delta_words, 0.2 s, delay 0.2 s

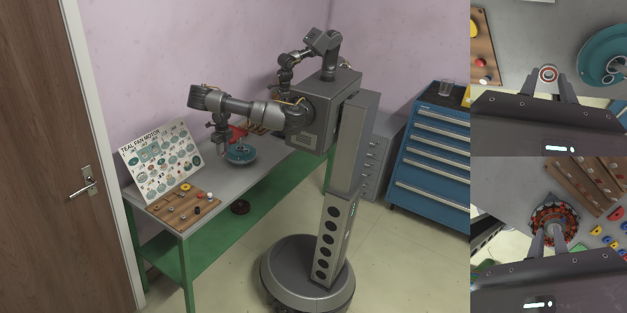R 286 937 1962, 0 100 -1, -18 1 98, 19. L -67 986 1543, 0 100 -1, 72 0 70, 39. Base. Camera 1121, 0 55 84, 100 0 0

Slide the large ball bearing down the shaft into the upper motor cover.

R right 0 L right 62 up 17 away 69 cw 17 close 6 B500500500
